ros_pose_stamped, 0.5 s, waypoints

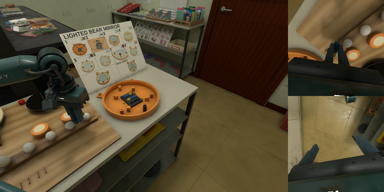R 341 -338 207, 0 0 -100, 0 100 0, 110. L 359 347 82, -1 -1 -100, -11 99 -1, 13. Base. Head 17 39. Camera 111 25 449, 74 23 -63, 30 -96 0
right_pose: {position: {x: 0.3413, y: -0.3381, z: 0.2074}, orientation: {x: 0.000, y: 1.000, z: 0.000, w: 0.000}}
right_gripper: {position: 0.1100}
left_pose: {position: {x: 0.3591, y: 0.3468, z: 0.0817}, orientation: {x: 0.057, y: -0.998, z: 0.004, w: 0.007}}
left_gripper: {position: 0.0131}
base: {forward: 0.0000, left: 0.0000, turn_left: 0.000}
head: {pan: 0.301, tilt: 0.682}

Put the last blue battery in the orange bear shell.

right_pose: {position: {x: 0.3412, y: -0.3381, z: 0.2075}, orientation: {x: 0.000, y: 1.000, z: 0.000, w: 0.000}}
left_pose: {position: {x: 0.5116, y: 0.2445, z: 0.0784}, orientation: {x: -0.209, y: -0.978, z: 0.003, w: 0.004}}
left_gripper: {position: 0.0074}
base: {forward: -0.0001, left: 0.0000, turn_left: 0.000}
head: {pan: 0.299, tilt: 0.682}
